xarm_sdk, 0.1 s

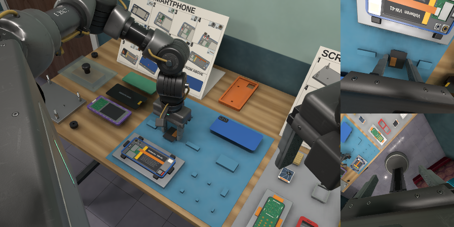R 375 -95 482, 0 0 -100, 0 -100 0, 110. L 436 410 20, 0 0 -100, -49 87 0, 49. Base. Camera 162 -170 787, 29 62 -73, 90 -43 -1
right.set_servo_cartesian([374.7, -95.4, 481.8, -180.0, 0.0, 0.0])
right.set_gripper_position(850)
left.set_servo_cartesian([435.7, 410.5, 20.2, 179.8, 0.0, -150.9])
left.set_gripper_position(380)
base.move(0.0, 0.0, 0.0)

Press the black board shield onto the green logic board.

right.set_servo_cartesian([374.5, -95.5, 481.9, -180.0, 0.0, 0.0])
left.set_servo_cartesian([435.7, 410.2, 20.1, 179.9, 0.1, -150.9])
base.move(-0.1, 0.0, 0.0)
